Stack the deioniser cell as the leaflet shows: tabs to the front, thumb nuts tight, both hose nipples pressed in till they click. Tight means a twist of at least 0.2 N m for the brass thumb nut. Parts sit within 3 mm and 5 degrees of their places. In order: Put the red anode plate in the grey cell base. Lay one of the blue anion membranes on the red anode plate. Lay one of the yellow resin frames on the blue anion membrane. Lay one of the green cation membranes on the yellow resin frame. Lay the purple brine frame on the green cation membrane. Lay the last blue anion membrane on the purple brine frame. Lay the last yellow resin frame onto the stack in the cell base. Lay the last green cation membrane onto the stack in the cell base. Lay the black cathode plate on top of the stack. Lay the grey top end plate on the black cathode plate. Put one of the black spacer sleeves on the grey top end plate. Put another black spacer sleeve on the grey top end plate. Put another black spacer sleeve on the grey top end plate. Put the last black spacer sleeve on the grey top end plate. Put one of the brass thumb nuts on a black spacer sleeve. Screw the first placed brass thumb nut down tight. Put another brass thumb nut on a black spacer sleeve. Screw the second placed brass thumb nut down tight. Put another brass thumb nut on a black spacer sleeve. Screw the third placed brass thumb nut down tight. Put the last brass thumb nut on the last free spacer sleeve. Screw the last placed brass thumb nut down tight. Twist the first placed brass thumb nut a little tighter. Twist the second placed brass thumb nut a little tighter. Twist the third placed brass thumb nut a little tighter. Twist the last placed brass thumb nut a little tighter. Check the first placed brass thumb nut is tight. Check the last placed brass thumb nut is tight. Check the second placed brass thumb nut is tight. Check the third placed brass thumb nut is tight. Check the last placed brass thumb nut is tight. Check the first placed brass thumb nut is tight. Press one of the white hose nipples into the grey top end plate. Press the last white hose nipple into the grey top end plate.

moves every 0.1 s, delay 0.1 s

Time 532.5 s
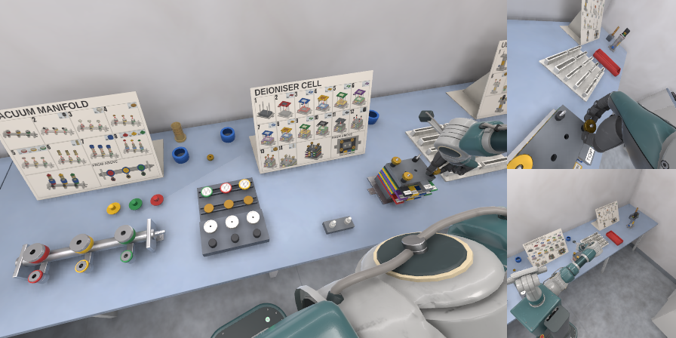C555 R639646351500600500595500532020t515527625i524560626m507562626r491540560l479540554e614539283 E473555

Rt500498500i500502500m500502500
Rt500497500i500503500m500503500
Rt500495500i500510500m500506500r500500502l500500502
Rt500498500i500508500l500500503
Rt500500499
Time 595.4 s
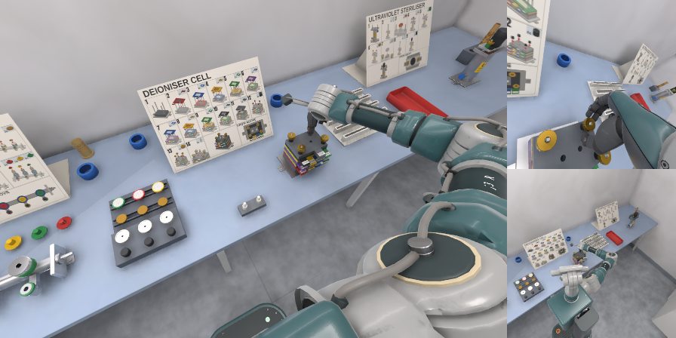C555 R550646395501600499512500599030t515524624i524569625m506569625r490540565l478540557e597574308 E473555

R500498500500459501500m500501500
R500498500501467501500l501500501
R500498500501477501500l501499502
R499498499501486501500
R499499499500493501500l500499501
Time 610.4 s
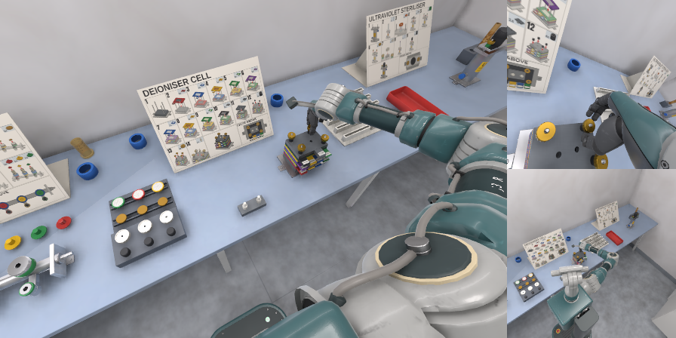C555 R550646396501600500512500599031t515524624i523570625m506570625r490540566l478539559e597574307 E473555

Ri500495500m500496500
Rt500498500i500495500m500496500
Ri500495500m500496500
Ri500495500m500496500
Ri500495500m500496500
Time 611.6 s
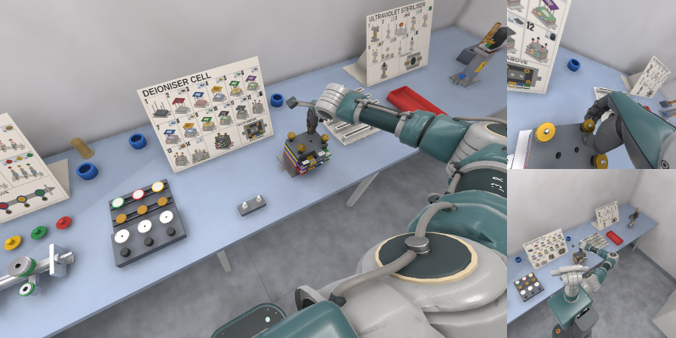C555 R550646396501600500512500599018t515527624i524560625m506560625r490540564l479539558e597574307 E473555

Rt501508498i499493498m500496498r500500497
Rr500500497l500500498
Rt501510498i498492497m499495498r500500497l500500498
Rt501511497r500500497l500500498
Rt501512497m499494498l500501498
Rr500501497l500501498
Rt501510498m500495498l500501498
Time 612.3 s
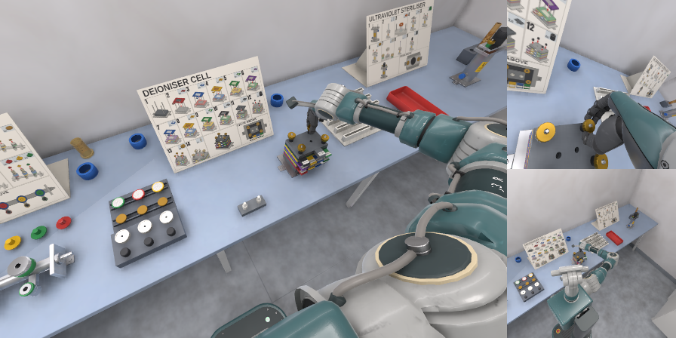C555 R550646396501600500512500599018t514527624i523560625m506560625r491540559l479541553e597574307 E473555

Rt502514497i499490497m500494498
Rt503523493i498486495m500489495r499502499
R500499498500502501500t503525491i497485494m500488494
R500499498500507501500t502518495i498488496m500492496l500501499
R499499498500512501500t502517495r500501499
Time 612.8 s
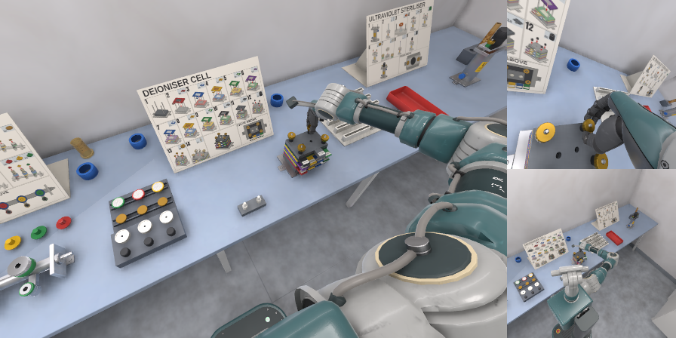C555 R551646396500600500515500599017t514528624i524559626m507559625r490542556l478542552e597575307 E473555

R499499498500514500500t503518494m499491496
R500499498500515500500t504521493i497487495m499489495
R500499498500515500500t505524492i496486494m499488494
R500499498500515500500t505525491m499487494
R500499497500515500500
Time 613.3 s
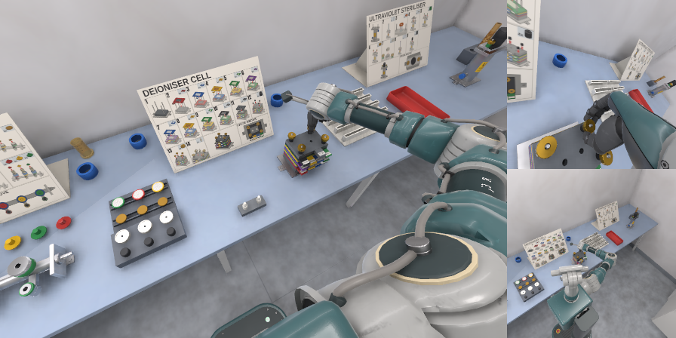C555 R551646396499600500539500592016t512528623i524558625m507561625r490543556l478542551e594578309 E473555

R500499497500515500500t507525492
R501499497500516500500
R501499497500516499500t510524492m499485493
R501499497500516499500
R501499497500516500500
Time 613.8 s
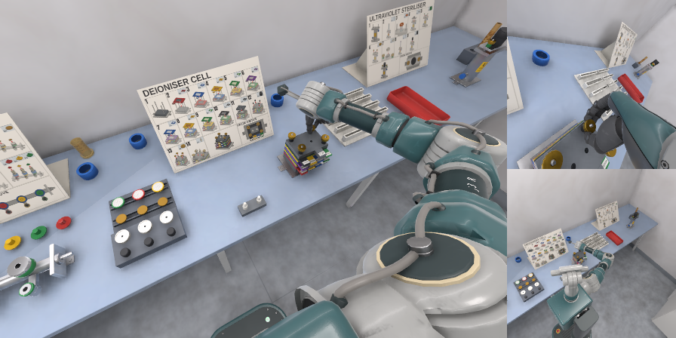C555 R551646395500600501561499579016t510529623i524558625m507561625r490543556l478542551e589582312 E473555

R501499497500516500500t512524492e488504508
R501499497499515500500
R501499497499511500500
R501499497500508500500
R501499497500506500500
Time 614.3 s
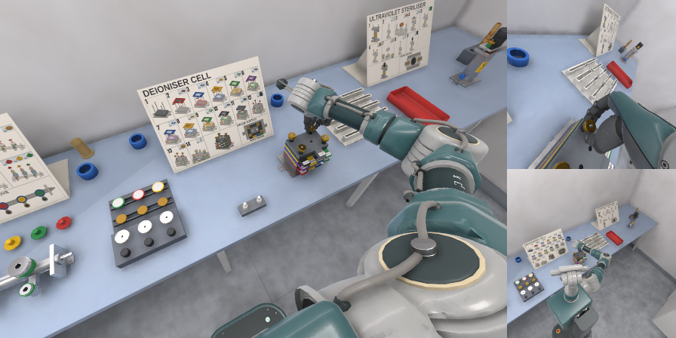C555 R551646395499600501576500565016t512529624i524557625m508561625r490543556l478542551e585584314 E473555

R501499497500506500500
R501499497499506500500t511524491i497486494
R501499497500506499500
R500499497500506499500
R500499497500506500500
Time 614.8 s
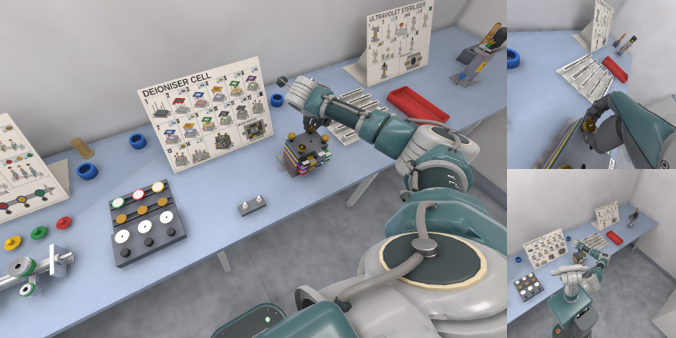C555 R551646395500600501581500558015t513529623i525557625m508561625r490543556l478542551e583584315 E473555

R501499497499506500500
R501499497500506500500t512524491m498484492
R501499497500506500500
R501499497500506500500
R501499497500509500500
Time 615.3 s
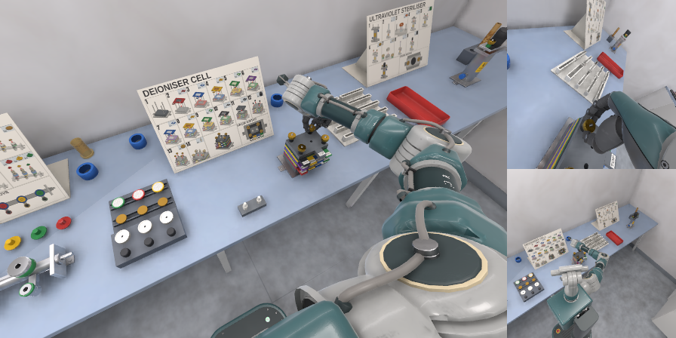C555 R551646395500600501586500550015t514529623i526557625m507561625r490543556l478542551e581586316 E473555

R501499497500513500500
R501499497500516500500
R500499497499515500500
R500499497499510500500
hold
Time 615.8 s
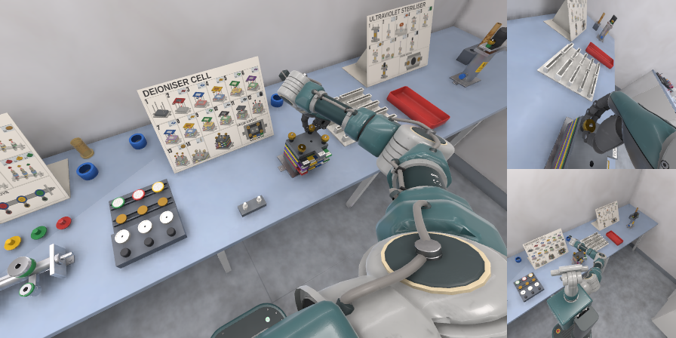C555 R551646395500600500595500532015t515529623i526557625m507561625r490543556l478542551e576588319 E473555

R501499497500502500500
hold
Rt512524491i495485494m498485493
R500499498500500500500
hold
hold
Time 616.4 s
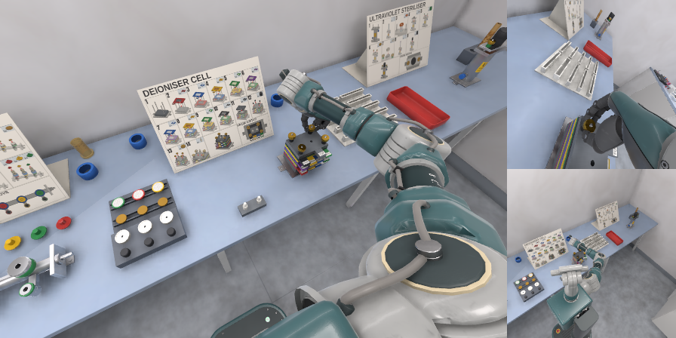C555 R551646395500600500595500531015t516529624i525557625m506561625r490543556l478542551e576588319 E473555

hold
R500499497500498500500t506515495i497491496m499491496
R500499497500494500500t501503500i500498500m500498500
R501499496500492500500t500499500i500501500m500501500
R501499497499491499500t500498500i500501500m501502500
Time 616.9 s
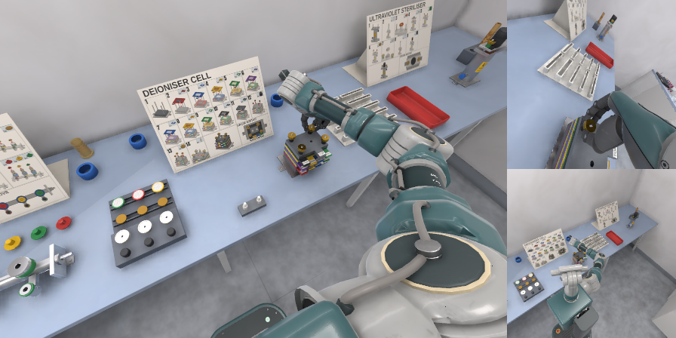C555 R551646395500600501593500537017t516528624i525558626m506561626r490543556l478542551e578587318 E473555

R500499497499490499500i499502499m500502499
R500499498500491500500t500498500i499502500m500502500
R500498498500494500500t499494500i500510499m500508500r500499502l500499502
R500495498500497500500i500512499m500508500r500499504
R499487499t499497500i499511499r500497505l501498505
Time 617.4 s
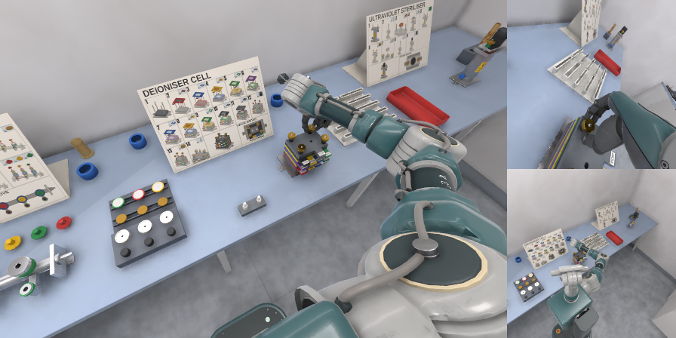C555 R551646395500600500587500549028t516523624i525566625m506567625r490542557l478542552e580586317 E473555

R499479499i499504500r500499506l501497504
R500473499i499499501l501498505
R500473498r500500504l500499504
R500481499l500500502
R499491499r500500502l500500502
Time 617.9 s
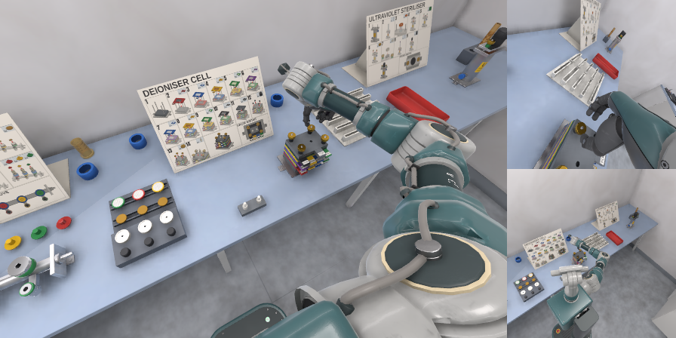C555 R551635395500600500587500549035t516522624i524572626m506571625r490540564l479539559e582583318 E473555

hold
Rr500500501
hold
hold
R496500497500491500500
R492502495500481500500
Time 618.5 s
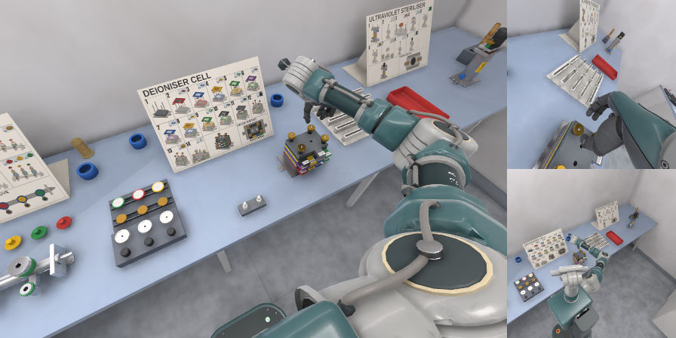C555 R551634395500600500587500550035t516522624i524571626m506571625r490540566l478539560e583583317 E473555

R488503492500471500500
R485503491500465500500e523487487
R483503491500461500500
R482503491501459500500
R482505490501458500500
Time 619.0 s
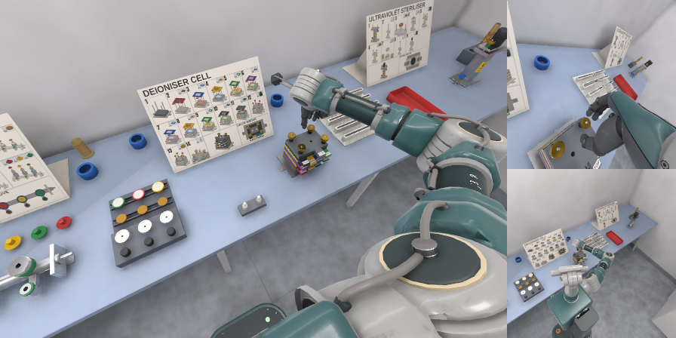C555 R544636392500600500548500588035t516522624i524571626m506571625r490540566l478539560e593577311 E473555

R482504490500458500500
R484504490500461500500
R485504492500464501500
R487504493500469501500
R489502495501475500500
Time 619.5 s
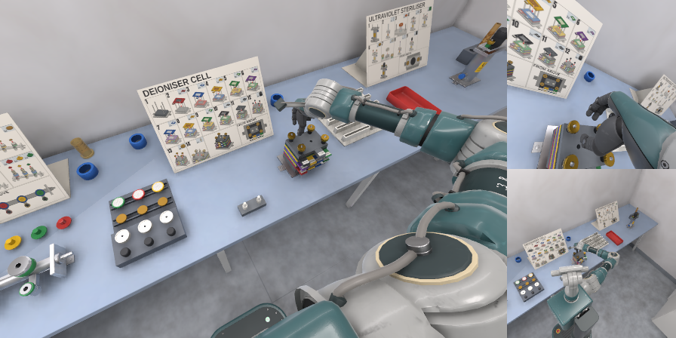C555 R536639388500600500483500598035t516522624i524571626m506571625r490540566l478539560e599572307 E473555

R491501495501481500500
R493501496500485500500
R496500497500490501500
R498500498500494500500
hold
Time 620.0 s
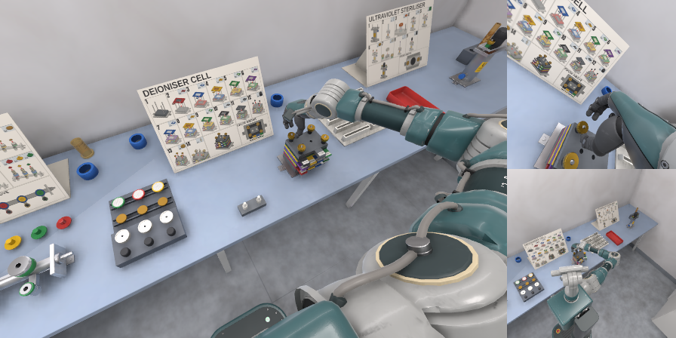C555 R533640387500600501456499590035t516522624i524571626m506571625r490540566l478539560e600571306 E473555

R499499498500499500500
hold
hold
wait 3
R499505498
R498511498
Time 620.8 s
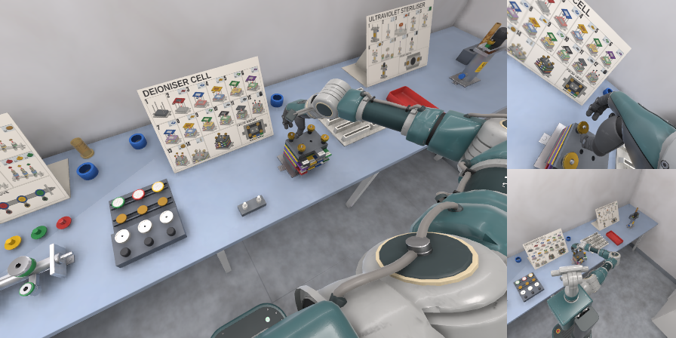C555 R533640386500600500455500589035t516522624i524571626m506571625r490540566l478539560e599571306 E473555

R498514498
R498512498
R499508498
hold
hold
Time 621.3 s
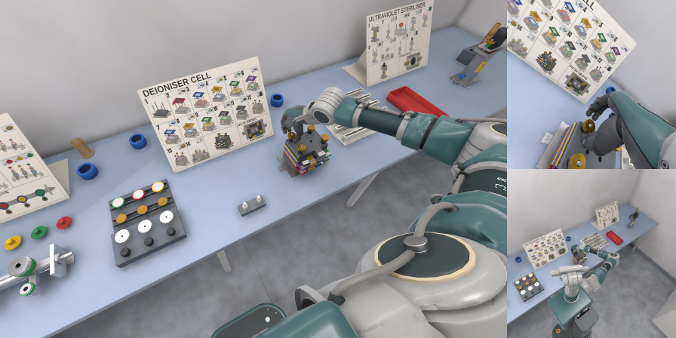C555 R532645386500600500455500589035t516522624i524571626m506571625r490540566l478539560e598573306 E473555

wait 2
Rt499504501i500494500m500496501
hold
Rt500504500i500494500m500495500
Rt500505500i500494500m500494500
Rt500505500i500494500m500494500
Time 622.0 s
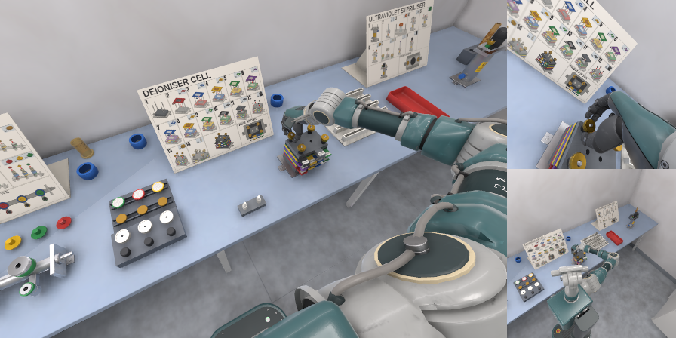C555 R532645386500600500455500589024t515526624i524564626m506566626r490540566l478539560e598574307 E473555

Ri500494500m500494500
Rt500501499i500498499m500498499
Rt501506498i499497499m500497498r500500499l500500499
Rt501512497i499495498m500495497r500500497l501500497
Rt501516496i498493498m500493497
Rt501515496r500500497l501501497
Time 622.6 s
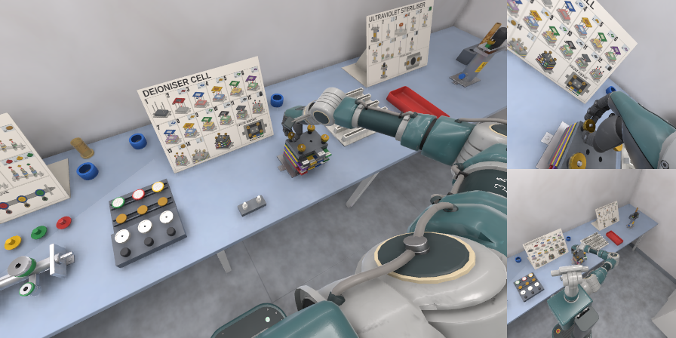C555 R532646386500600500455500589018t515529624i524561626m506562625r490540564l479539558e598574306 E473555

Ri498492497m500492497r500500497l501501497
hold
Rr500500497l500500498
Rr500500497l500500498
hold
Ri499493498r500501497l500501498
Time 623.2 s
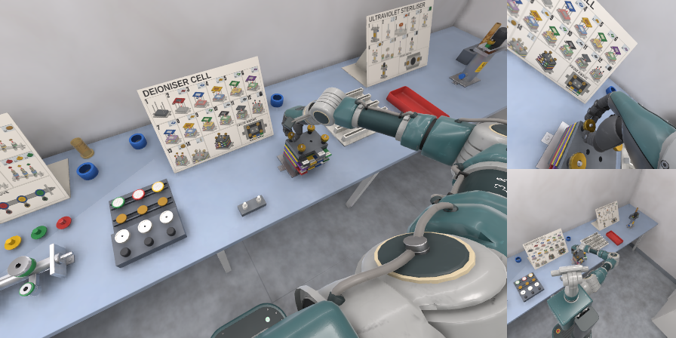C555 R532646386500600500455500589017t515529624i524560625m506562625r490540559l479540553e598574307 E473555

Rt502518495i499491498m499491497
R499499499500501500500t503526490i498487495m499487494
R499499499499503500500t503528490i497486495m499486494r499501499l500501499
R499499499500507500500t503529489i497486495m500486494
R500499499500512500500r499502499
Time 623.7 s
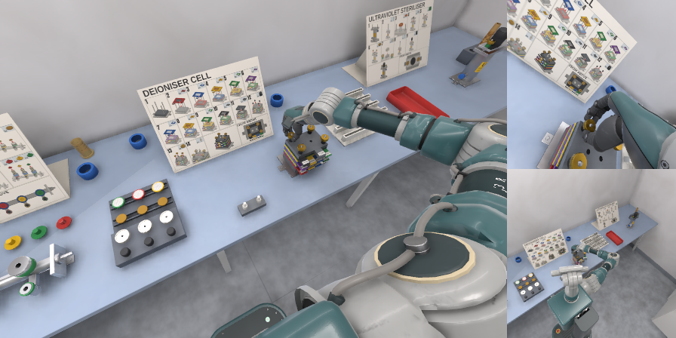C555 R532646386500600500459500591016t514530624i524559625m505561625r490542556l478541551e598574307 E473555

R500499499500514500500
R500499499500515500500
R500499498500515500500e496501504
R500499498500515500500
R500499499500515499500
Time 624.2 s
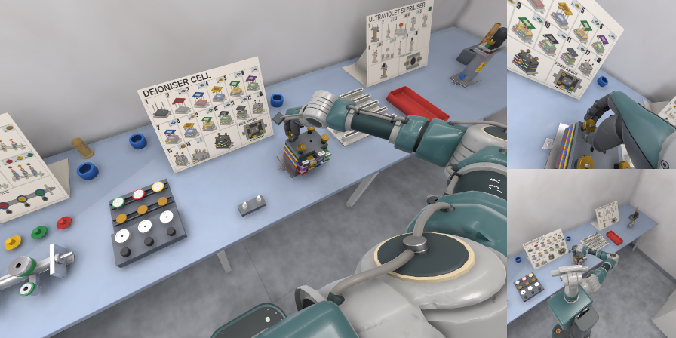C555 R532646386499600500483500598016t514530624i524559626m506562626r490543556l478542551e597575308 E473555

R500499498500515499500
R500499498500515500500
R500499498500515500500t505528489i497486494
R500499498500515500500
R500499498500515500500
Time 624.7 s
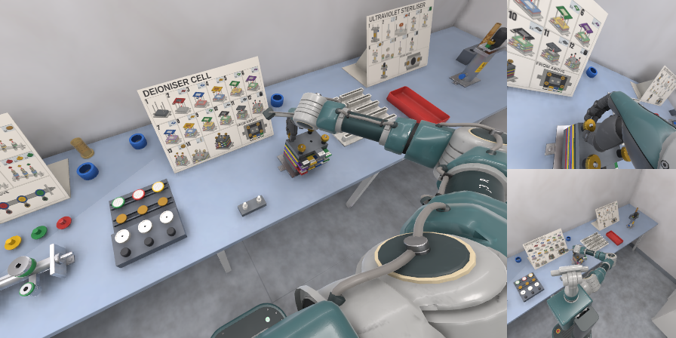C555 R532646386500600500509500600016t514530624i524559625m506562626r490543556l478542551e594579309 E473555

R500499498500515500500
R500499498500515499500
R499499498500515499500
R500499498500515500500
R500499498500515500500
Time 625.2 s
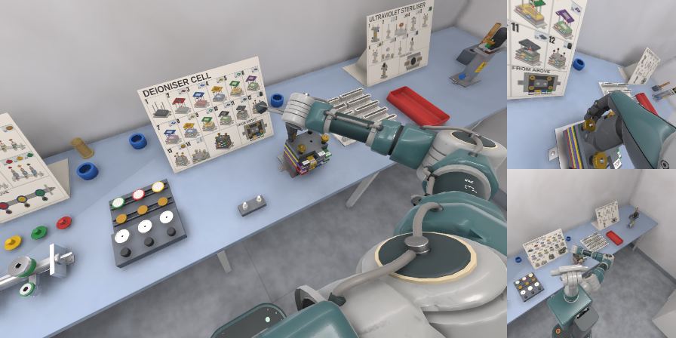C555 R533646386500600500534500594016t514530624i524560625m506562626r490543556l478542551e590583311 E473555

R500499498500515500500
R500499498500515500500
R500499498500515500500t506528489m499485493
R500499498500516500500
R500499498500515500500
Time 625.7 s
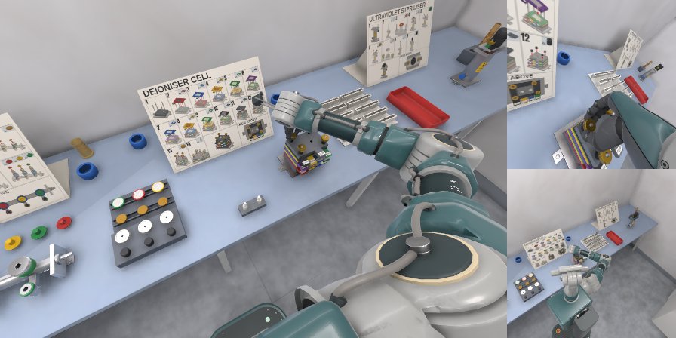C555 R533646386500600500557500582016t514531624i524560625m506562626r490543556l478542551e584587314 E473555

R500499498500511500500
R500499497499508500500
R500499497499506500500
R500499497500505500500
R500499497500505499500
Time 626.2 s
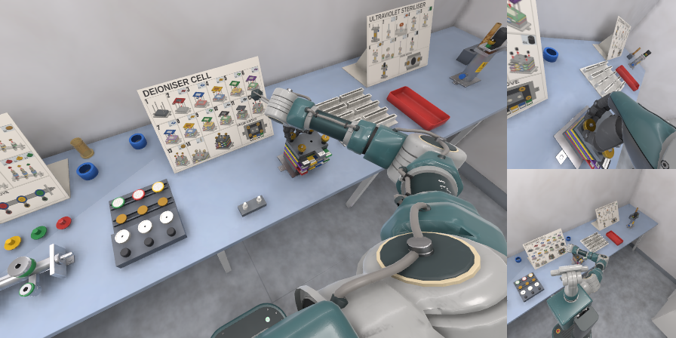C555 R533646386500600500567501574016t514531624i524560625m506562626r490543556l478542551e581589314 E473555

R500499497500506500500t508528489i497485494
R500499497499509500500
R500499497500512500500
R500499497500511500500
R500499497500508500500
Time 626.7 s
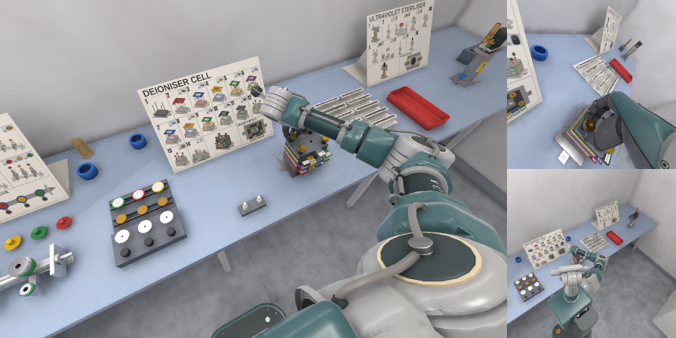C555 R533646386500600500578500562015t515531624i525560625m506562626r490543556l478542551e577591316 E473555

R500499498500506500500
R500499498499505500500
R500499497500505500500
R500499497500505500500
hold
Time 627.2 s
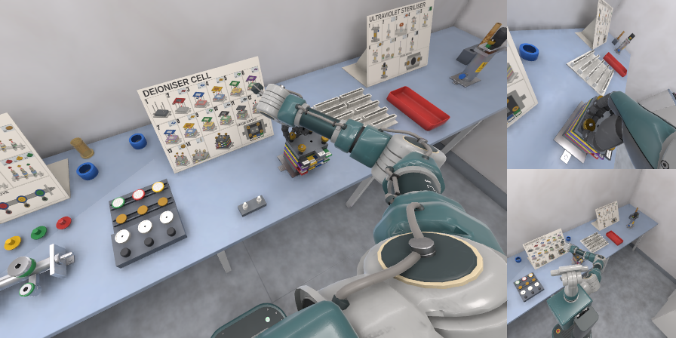C555 R533646386500600500583500555015t514531624i525560625m506562626r490543556l478542551e575592317 E473555

hold
R500499498500500500500
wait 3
Rt507524491i496487495m500487494
Rt503510497i498494498m500494498
R500499497499499500500t500499500i500501500m499500500
R500499497499495500500t500499500m499501500
R499499498500478500500t500499500i500502500m500502500
R500499498500459500500t500498500m500502500
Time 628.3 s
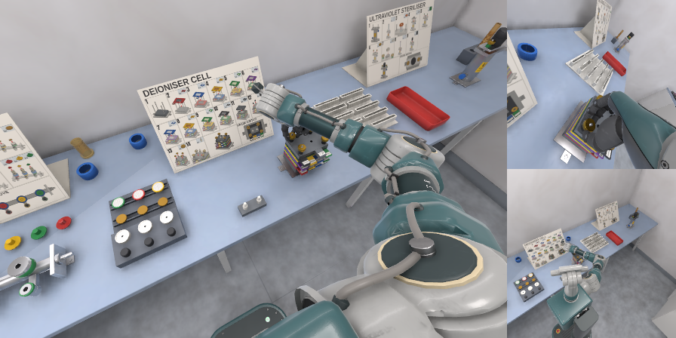C555 R533645386500600499581500559019t514529624i526562626m505564626r490543556l478542551e577591316 E473555

R500499498500447500500t500496500i500504500m500504500
R499499499500444500500t501494500i500509499m500507499r500499502l500499504
R498499499500444500500i499508499m501505499r500498506l500499503
R498499499500445500500t501498500i498504500r500499504l501498506e529470486
R498499498500453501500r501497504l501499504
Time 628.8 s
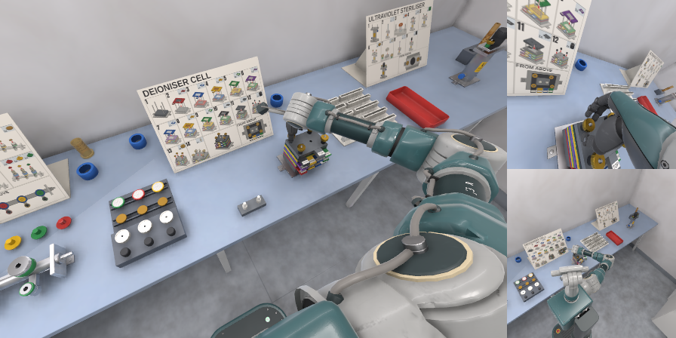C555 R532646386501600499506501600033t515523624i525571625m506570625r490541560l478541554e595579308 E473555

R499498499501462501500t500501500r501498504l500500503
R499498499501474501500l500500502
R500498500501483501500r500500502
Rr499501502l501499502
hold
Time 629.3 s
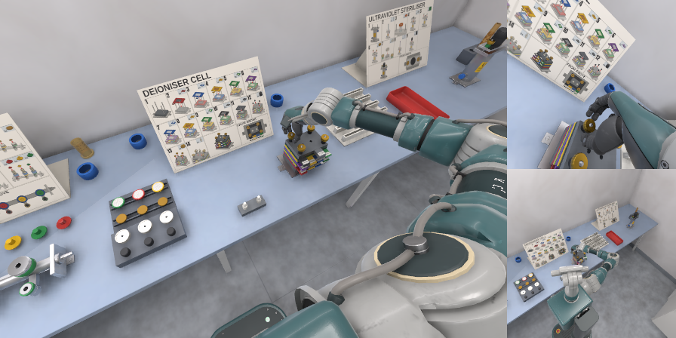C555 R532646386501600499458501591032t515524624i524570625m507570625r491539564l478540559e598574307 E473555

hold
Rt500502500i500497500m500498500
Rt500504500i500495500m500495500
R499499498500499500500t500504500i500495500
Rt500504500i500494500m500495500
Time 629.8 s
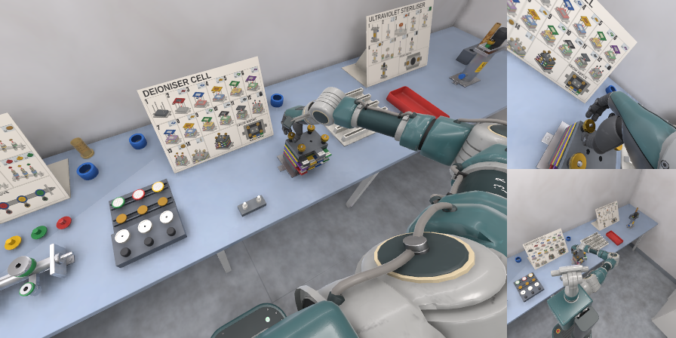C555 R532646386500600499456500590025t515527624i524566626m507566625r490540566l479539560e598574307 E473555

Rt500504500i500495500m500495500
Rt500499500i500494500m500495500
Ri500494500m500498500
Rt500505499i500498499l500500499
Rt501512497i499497498m499497498r500501498l500500498
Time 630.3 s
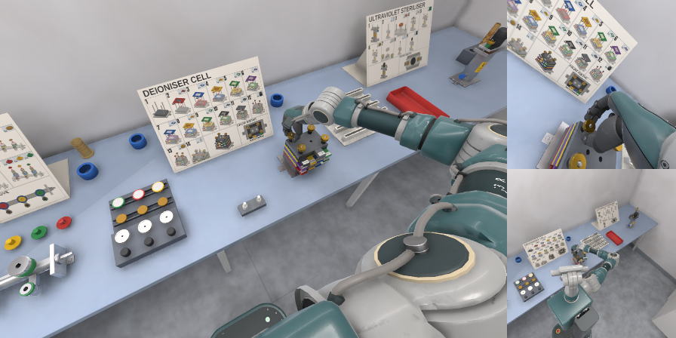C555 R532645386500600500455500589021t515526624i524560626m507563626r490540566l479539560e598574307 E473555

Rt501515497i499496498m499495498r500500497l501500497
Rt501511497m500496498
Rr500500497l501501497
Ri499494498m500495498r500500497
Rl500500498
Rt500510498r500500497l500500498
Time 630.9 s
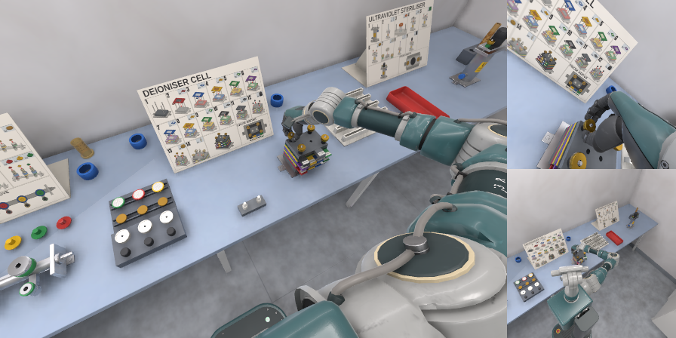C555 R532646386500600499455501589018t516529624i524561625m506563625r490540561l479540555e598574307 E473555

hold
Ri499495499r500501497l500501498
hold
R500499499501501500500t500516496i499493498m500493498l500501498
Rt501520494i499490497m500491497r500501499
R500499498501504500500l500501499
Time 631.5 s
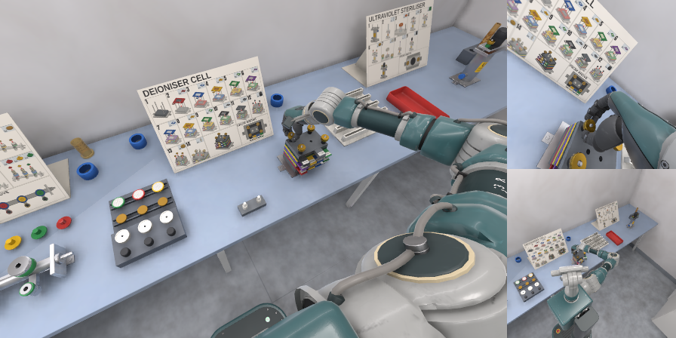C555 R532646386500600500456500590018t516529624i524561626m506562625r490541557l478541552e598574307 E473555

R500499499500509500500t501523492i498488496m499489495r500501499l500501499
R500499499500513500500t501526490i497487495m499487494r500501499
R500499499500515500500t501524492i497488496m499488495
R500499499501515500500t503525490i497488495m499487494r499501499
R501499499500515500500t504528489i498487495m499486493
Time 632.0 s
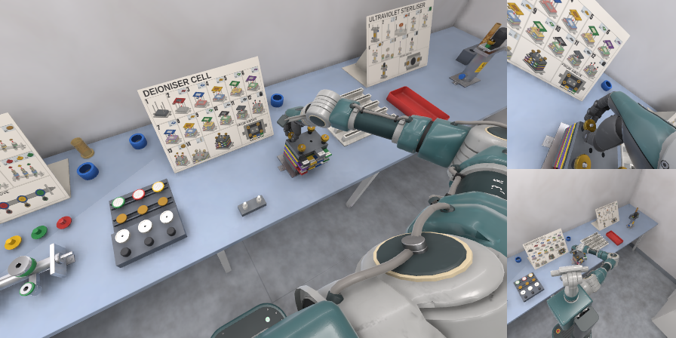C555 R532646386500600500473500596016t513530624i524559625m506562625r490542556l478542551e598576307 E473555

R501499499500515500500t506528489
R501499499500516499500r500501500
R501499499500516499500t508528489m499485493
R502499499500516500500
R502499499500515500500
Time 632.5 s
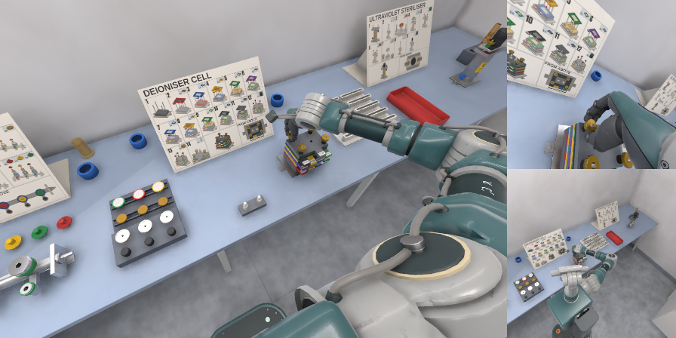C555 R532646386500600500498500600015t510531624i525557625m507564625r490543556l478542551e595580308 E473555

R502499499500515500500t510527490m499483493e493504505
R502499498500514499500
R502499498500510499500t512527489m499483492
R502499498500507499500
R502499498500506500500
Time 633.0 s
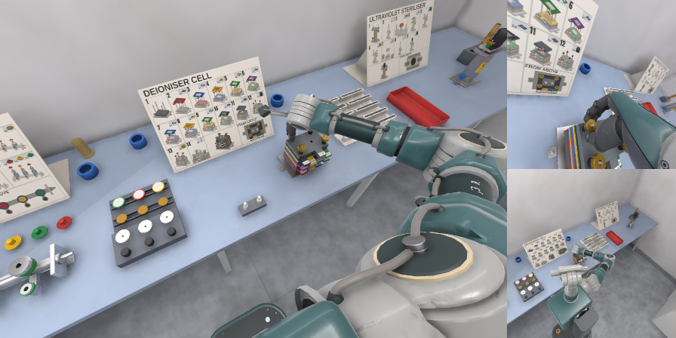C555 R532646386500600500519500598015t511531624i525557625m508564626r490543556l478542551e593582309 E473555

R502499498500506500500
R502499498500506500500
R502499498499508499500t512527489m497482491
R503499498499512499500
R503499498500513499500
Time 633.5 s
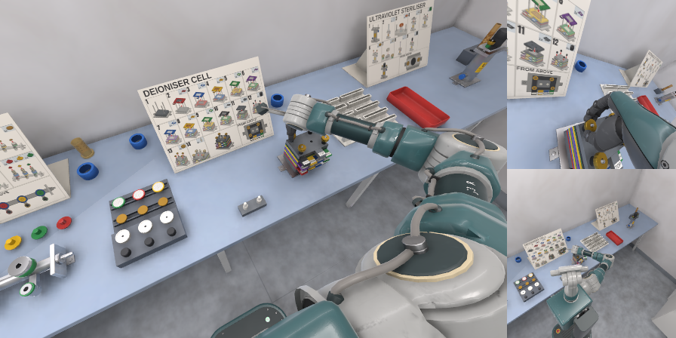C555 R532646386500600500529500596015t512531624i525557625m507565626r490543556l478542551e590584311 E473555

R502499498500510500500
R502499499500507500500
R502499499500506500500t513527489i496488495
R502499498500506499500
R502499498500506499500
